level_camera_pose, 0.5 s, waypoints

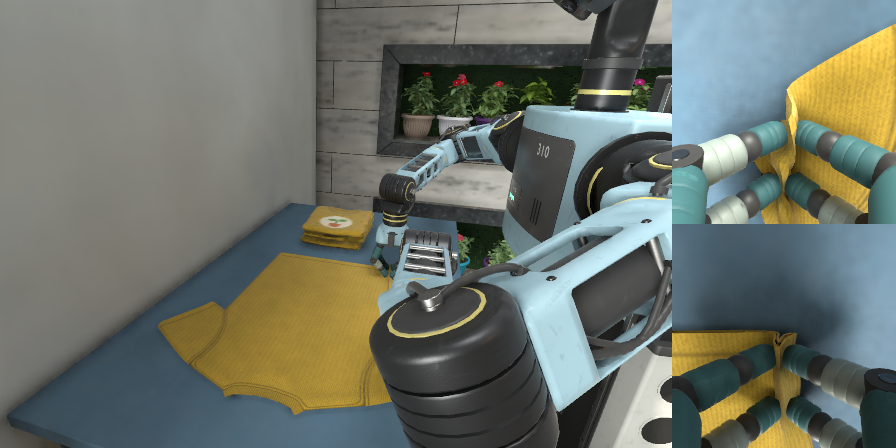R 152 445 821, 0 100 0, 96 0 -27, 2, tips 19 -11 128, 19 7 126, -19 9 127, -19 -9 127. L 137 445 471, 1 100 0, -96 0 27, 1, tips 18 12 127, 19 -5 125, -19 -8 126, -19 8 126. Base. Camera 459, 1 36 93, 100 -2 0
R538611455500600500596500473002t500500500i500500500m500500500r500500500 L534611368501600500404500527001t500500500i500500500m500500500r500500500 B500500500

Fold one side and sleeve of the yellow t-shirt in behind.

R537611456500600500596500473008t500497503i500506504m500504503r500497503 L533611368500600500404500527021t500507504i500486506m500490505r500511505
